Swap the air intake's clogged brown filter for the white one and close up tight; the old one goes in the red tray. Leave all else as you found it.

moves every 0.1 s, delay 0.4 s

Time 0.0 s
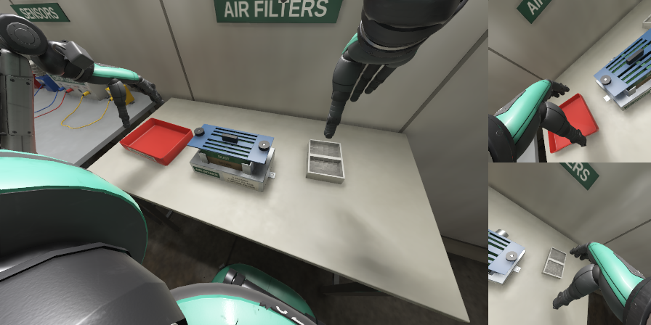C552 R535551313500600500545500589096t515488623i521606624m504606625r487607622l472604602e598516249 L425568350501600500455500411096t515512623i521394624m504394625r487393622l472396602e389577275 E527544

hold
B500503501
B499509503
B497519505
B496529507
B495537510
B494543512
B493548513
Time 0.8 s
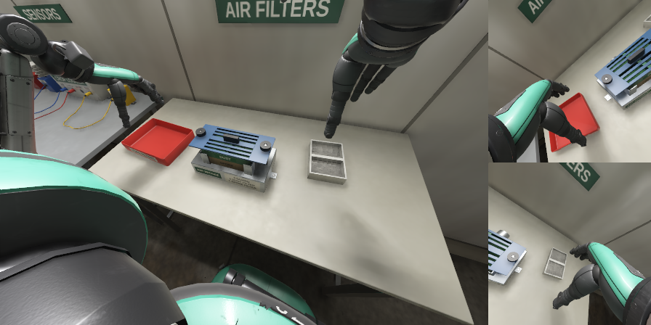C552 R535551314500600500545500589096t515488623i521606624m504606625r487607622l472604602e598516249 L424567350500600500455500411096t515512623i521394624m504394625r487393622l472396602e389577275 E527543

B493550513
B493550514
B493549514
B493546513
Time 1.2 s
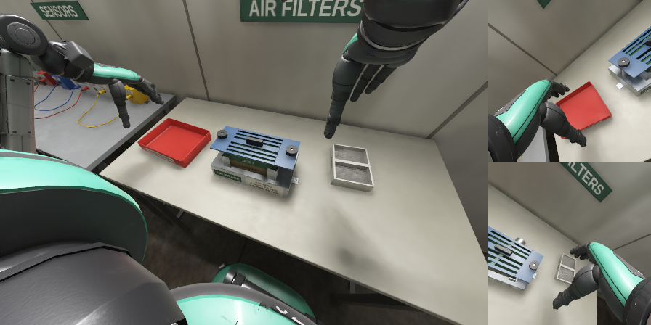C552 R535551313500600500545500589096t515488623i521606624m504606625r487607622l472604602e601516247 L425568350500600500455500411096t515512623i521394624m504394625r487393622l472396602e392577274 E527544

B494541511
B495534509
B497526507
R503500499 B498517505
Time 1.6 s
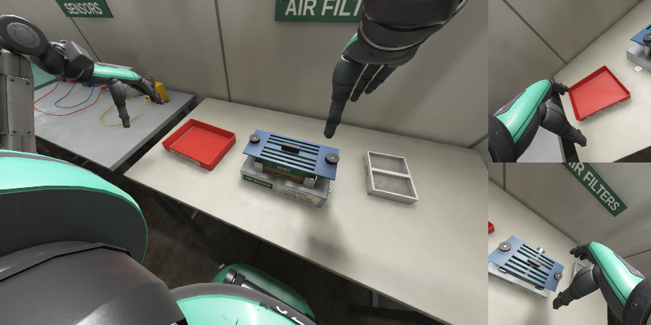C552 R535551313500600500545500589096t515488623i521606624m504606625r487607622l472604602e601516247 L425568350501600500455500411096t515512623i521394624m504394625r487393622l472396602e392577274 E527544

hold
hold
hold
hold
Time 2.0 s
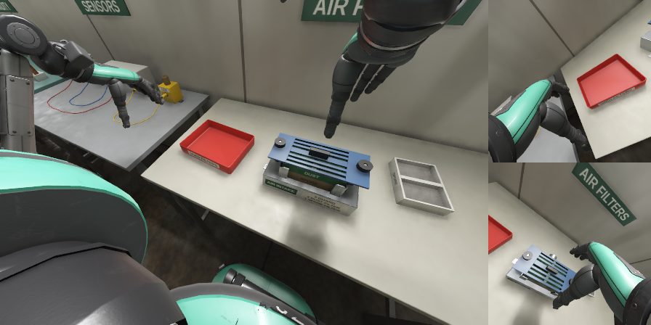C552 R536551313500600500545500589096t515488623i521606624m504606625r487607622l472604602e600516248 L425568350501600500455500411096t515512623i521394624m504394625r487393622l472396602e391577275 E527544

hold
hold
E491499
E467498
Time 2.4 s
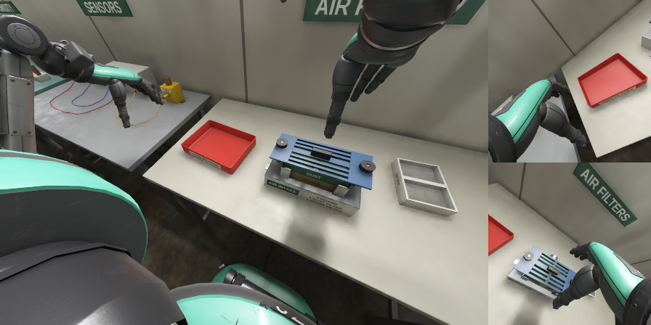C552 R535551314500600500545500589096t515488623i521606624m504606625r487607622l472604602e597516249 L424568350500600500455500411096t515512623i521394624m504394625r487393622l472396602e388577275 E527543

E436495
E411493
E406493
E424494
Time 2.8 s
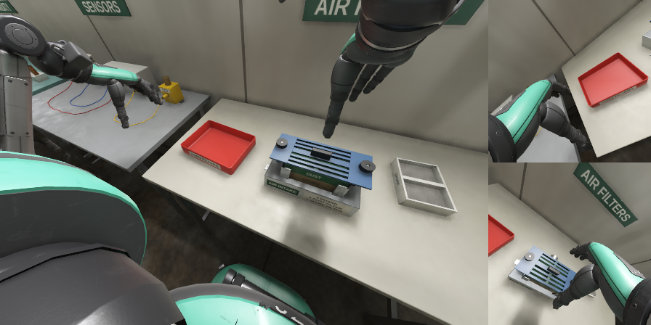C552 R534551314500600500544500590096t515488623i521606624m504606625r487607622l472604602e598516250 L423568349501600500456500410096t515512623i521394624m504394625r487393622l472396602e389577273 E526543

hold
hold
hold
hold
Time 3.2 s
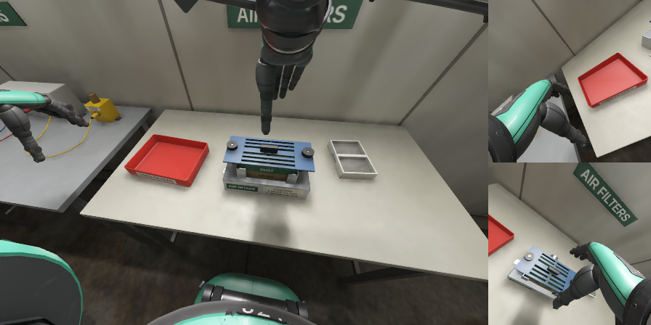C551 R504551321500600500511500599096t515488623i521606624m504606625r487607622l472604602e586517282 L388568317501600500488500401096t515512623i521394624m504394625r487393622l472396602e380578235 E506542

hold
hold
hold
hold
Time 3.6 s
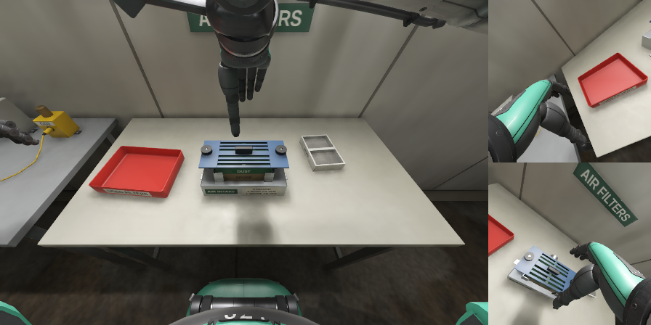C551 R494551321500600500500500600096t515488623i521606624m504606625r487607622l472604602e579517291 L379568305501600500499500400096t515512623i521394624m504394625r487393622l472396602e381578221 E500541

Li501500500r500507501l500501501
Li502500500m501500500r500533498l502518507
Lm502500500r502561474l505549500
Li502500500r502554453l507562474
Lr504529453l505542454
Lr502506474l503514460
Lr500501491l500500481
Lr500500495l501499494
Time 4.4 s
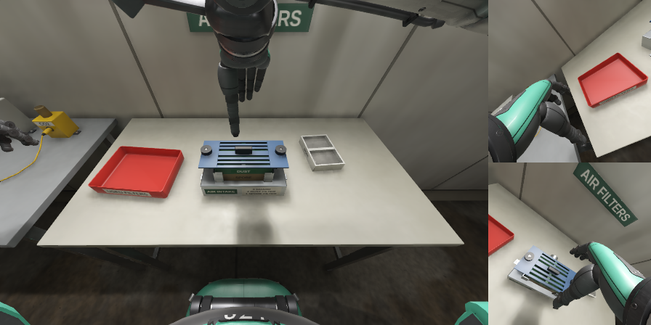C551 R494551321500600500500500600096t515488623i521606624m504606625r487607622l472604602e579517292 L379568305501600500499500400096t515512623i523395624m505394625r486432617l474419609e381578221 E500541

Lr500499496
Ri501500500r500494501l500499500 Lr500500498
Ri502500500m501500500r500467498l502482507 Lr500500499
Rm502500500r502439474l505451500
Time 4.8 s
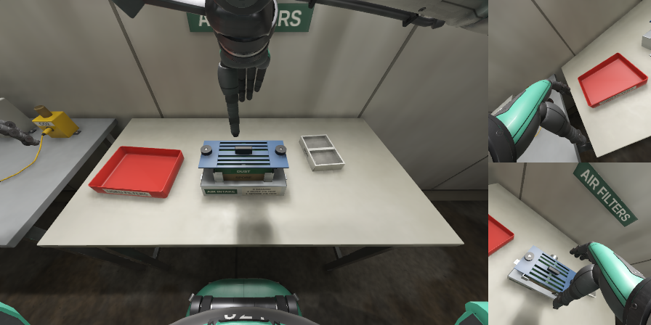C551 R494551321500600500500500600096t515488623i521606624m504606625r487607622l472604602e579517292 L379568305501600500499500400096t515512623i524395624m506394625r490460570l478461562e381578221 E500541

Rm502500500r502446453l507438474
Ri501500500r504471452l505458454
Rr502494474l503487462
Rr500499492l501500483
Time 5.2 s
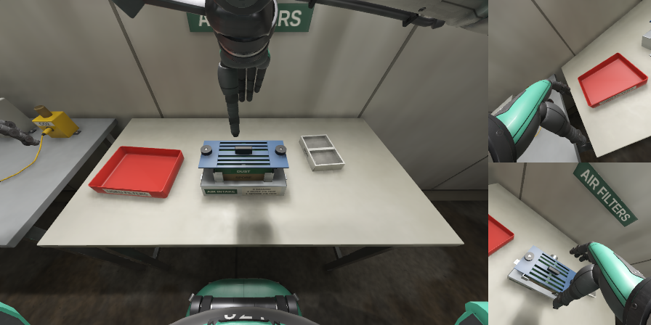C551 R494551321500600500500500600096t515488623i522605624m504606625r487594623l472599605e579517292 L379568305501600500499500400096t515512623i524395624m506394625r490460567l479461560e381578221 E500541

Rr500500495l501500494
Rl500500496
R499501498499500501500r500500498l500500498
R498503496496501503500r500501499l500500499
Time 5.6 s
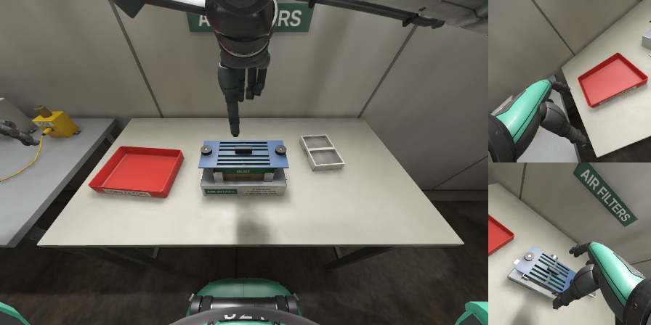C551 R494551321500600500500500600096t515488623i524605624m506606625r490540571l478538566e579517292 L379568305501600500499500400096t515512623i524395624m506394625r490460567l479461560e381578221 E500541

R496506493493501506500e503502499
R494509489491502508500e505501498
R492510485488503510500e506503500
R490511481484504512500e507508500
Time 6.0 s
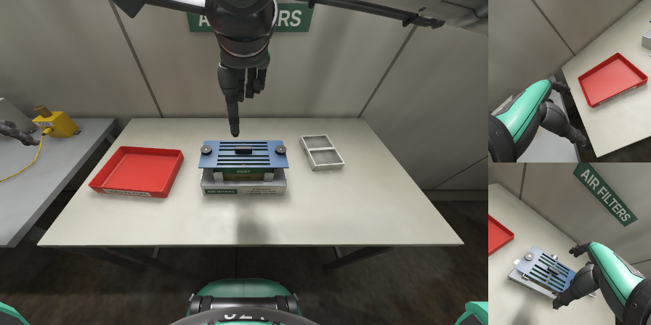C551 R494552321500600499500501600096t515488623i524605624m506606625r490540567l479539560e579517292 L379568305501600500499500400096t515512623i524395624m506394625r490460567l479461560e381578221 E500541

R489510477481506515500e508509499
R487508474478508517500e510509498
R485505470474510518500e512508497
R484501468470512519500e510509497
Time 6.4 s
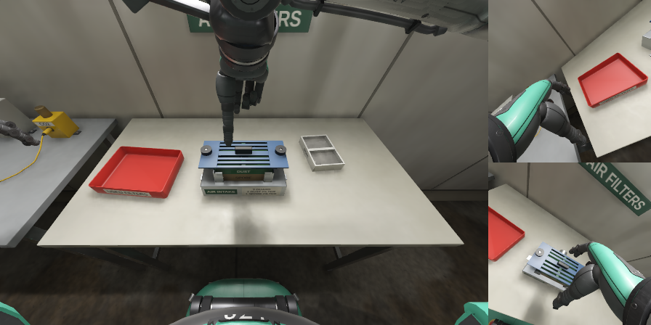C551 R491555316489599487502513599096t515488623i524605624m506606625r490540566l479539560e581518291 L379568305501600500499500400096t515512623i524395624m506394625r490460567l479461560e381578221 E500541

R483495467467514520500e513511496
R482487468463517520500e515511495
R483481470459519520500e513512495
R483473475456522519500e515513494
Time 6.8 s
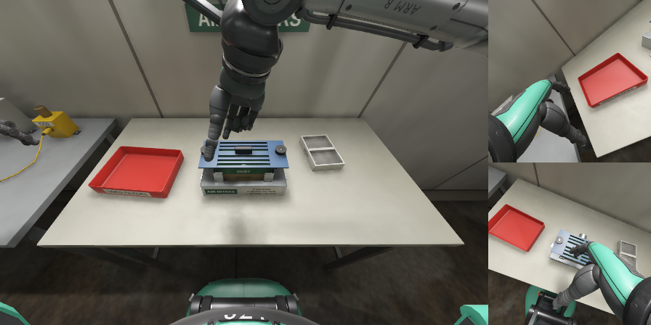C551 R485558305464585461506544590096t515488623i524605624m506606625r490540566l479539560e585522290 L379568305501600500499500400096t515512623i524395624m506394625r490460567l479461560e380578221 E500541

R485465483452524519500e515514493
R487458493448526518500e516514492
R489453506444527518500e514514492
R492449520441529518500e514513491
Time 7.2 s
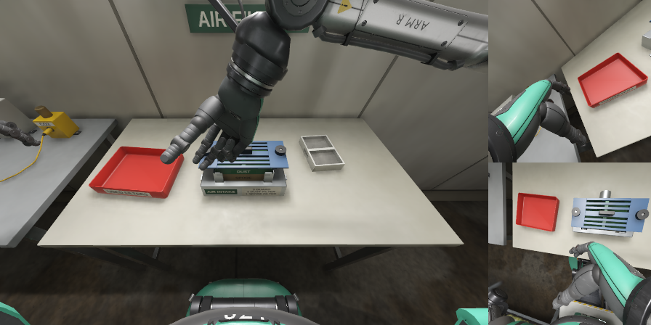C551 R476552290433543440505584554096t515488623i524605624m506606625r490540566l479539560e590526289 L379569305501600500499500400096t515512623i524395624m506394625r490460567l479461560e381578221 E500541

R498448536438530518500e515513490
R505452551437531518500e514511490
R512460563437531518500e512510491
R520471569439531518500e511508491
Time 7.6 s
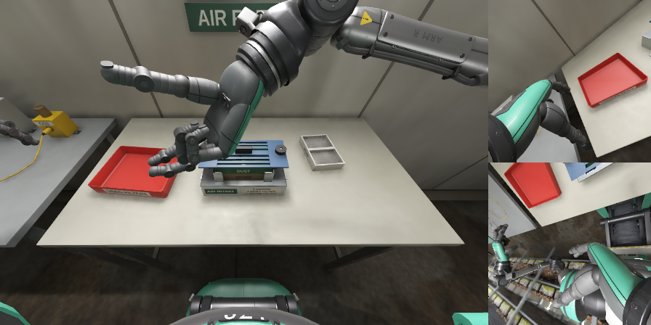C551 R469533288409483462488598485096t515488623i524605624m506606625r490540566l479539560e596531285 L379568305501600500499500400096t515512623i524395624m506394625r490460567l479461560e380578221 E500541

R527484569442530518500
R532497565445529517500
R536508559447528516500
R540519552448528516500
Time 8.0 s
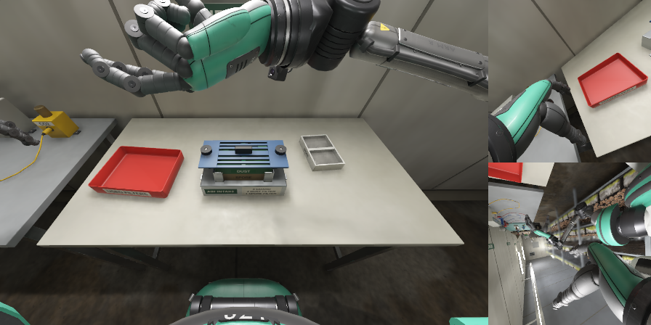C551 R470512310416457533447548430096t515488623i524605624m506606625r490540566l479539560e601535282 L379568305501600500499500400096t515512623i524395624m506394625r490460567l479461560e380578221 E500541

R542528542450527515500e506507494
R542536532452526514500e506507494
R541541521454525513500
R539543511456525511500
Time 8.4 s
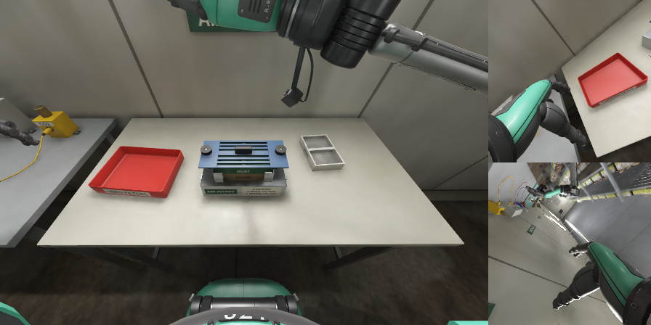C551 R484511339450491586417477449096t515488623i524605624m506606625r490540566l479539560e605536278 L379568305501600500499500400096t515512623i524395624m506394625r490460567l479461560e380578221 E500541

R537543502459524509500
R533541494462522508500
R531538488466520506500
R528534483469519504500
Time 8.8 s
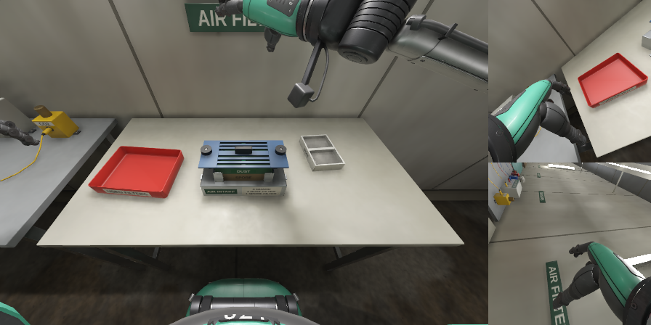C551 R502527353479547586418444510096t515488623i524605624m506606625r490540566l479539560e608538275 L379568305501600500499500400096t515512623i524395624m506394625r490460567l479461560e380578221 E500541

R524529480472517503500e501504498
R521524479475516501500e501504499
R518520480478513500500
R516516481481511500500
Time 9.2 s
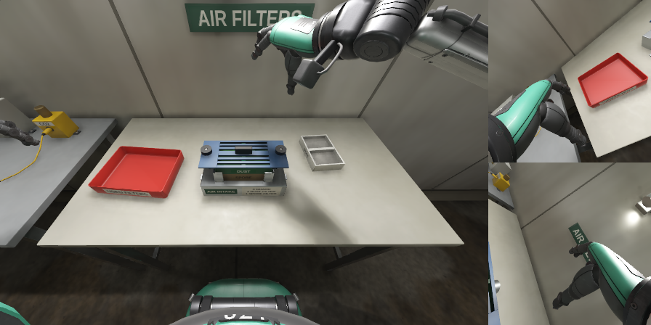C551 R517546350493585553437456563096t515488623i524605624m506606625r490540566l479539560e610539273 L379568305501600500499500400096t515512623i524395624m506394625r490460567l479461560e381578221 E500541

R513512483485509500500
R510508486489507499500
R507505490492505499500
R504503495495503499500
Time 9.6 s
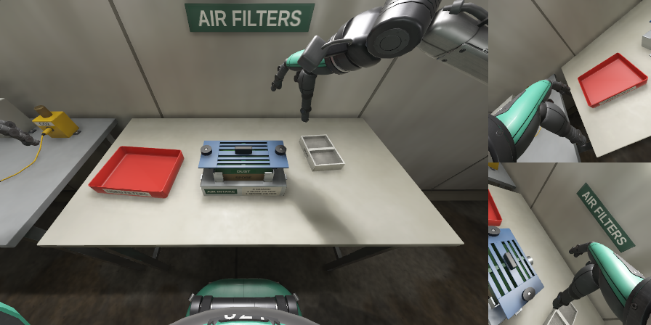C551 R527558340498598519455482588096t515488623i524605624m506606625r490540566l479539560e611540271 L379568305501600500499500400096t515512623i524395624m506394625r490460567l479461560e381578221 E500541

R502502498
hold
R500500500500500500500
hold
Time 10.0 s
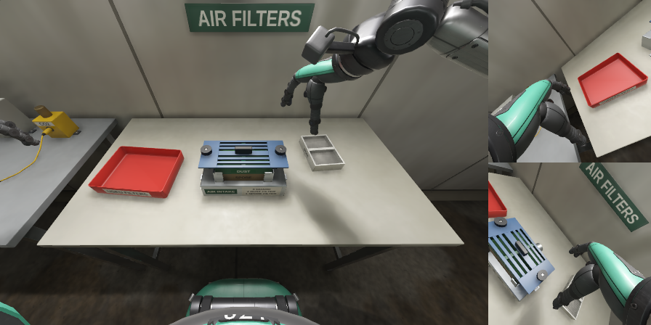C551 R531562334500600502465498594096t515488623i524605624m506606625r490540566l479539560e612539270 L379568305501600500499500400096t515512623i524395624m506394625r490460567l479461560e380578222 E500541

R500500500500501500500t500502500i500496501m500498500 L501500500t500498500i500504501m500502500
R498503500500508500500t500507501i500490501m500493500 L507501502500508500500t500493501i500510501m500507500
R497508500500517500500t500512501i500486501m500488500 L517502505500517500500t500488501i500514501m500512500
R495512500500526500500t500514501i500488500m500488500 L527503509500527500500t500486501i500512500m500512500
R494515500500533500500t500512500i500489500m500488500 L535505512500535500500t500488500i500511500m500512500
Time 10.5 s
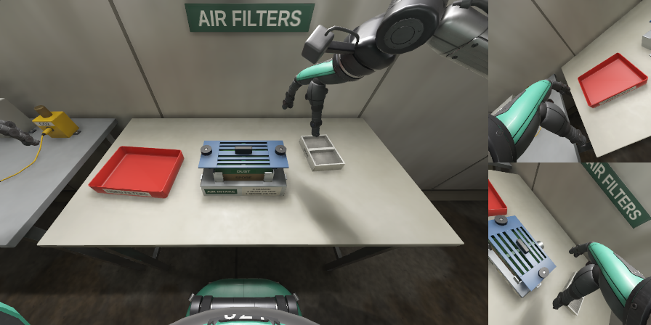C551 R532562333500600500466500594096t515488623i524605624m506606625r490540566l479539560e612539270 L379568305501600500499500400096t515512623i524395624m506394625r490460567l479461560e381578221 E500541

R493517500500536500500t500511500i500489500m500488500 L538506513500540500500t500488500i500511500m500512500
R493517500500537500500t500512500i500490500m500488500 L539505513500541500500t500487500i500510500m500512500
R493517500500537499500t500505500i500496500m500494500e471494525 L539505512500541500500t500494500i500504500m500506500
R493517499500536499500t500504500i500497500m500495500e472482522 L539505512500540500500t500497500i500503500m501505500
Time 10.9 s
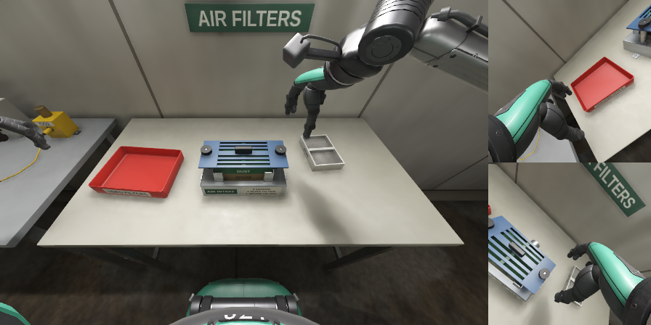C551 R531565333500600500488500599078t515500624i524591626m506595625r490540566l479539560e609540274 L385569307500600500478500403077t515500624i524409626m506405625r490460567l479461560e380577223 E500541

R495513500500530500500t500503500m500496500e475481517 L533504510500534499500m500501500
R496510500500523500500t500502500i500498500m500498500e481486512 L525503508500526499500t501485498i499509499m500508498r500499498l500500498
R497508500500518500500t501515498i499491499m500493498r500500498l500501498e484488509 L521502507500521499500t500498500i500501500m500502500r500500499l500500499e491466510
R497508499500517500500t500501500i500499500m500499500r500499500l501500500e485489508 L519502506500519499500e494469512
